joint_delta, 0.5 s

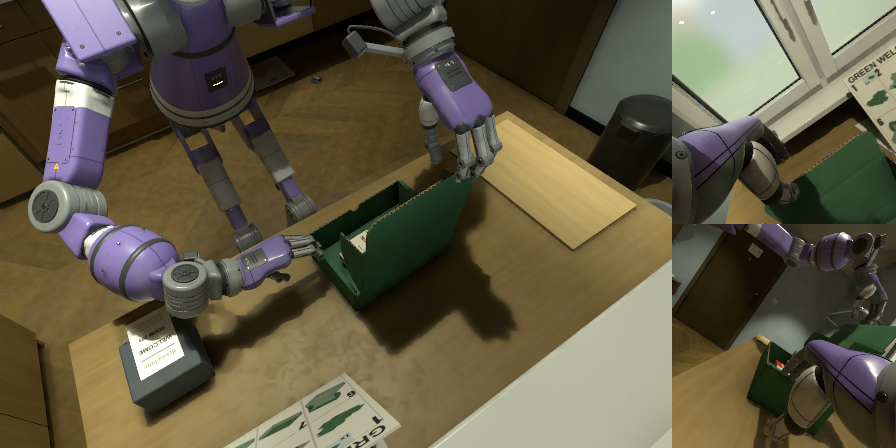R joints 72 43 -52 81 124 -59 -82, 515 -84 65, 4 52 -85, 6 85 53, 68, tips 15 6 124, 21 89 125, 4 89 125, -12 88 122. L joints 138 33 -95 84 70 -67 53, 670 116 325, 14 0 -99, -99 5 -14, 36, tips 15 -21 124, 21 -72 125, 4 -73 125, -12 -73 122. Torso joints 379. Base. Camera 927 -207 722, -54 28 -79, 57 82 -9

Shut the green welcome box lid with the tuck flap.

R501489488486481505502485t500500500i499494500m500494500r500500500 L458517489537450526539501t500500500i500500500m500500500r500500500 B500500500
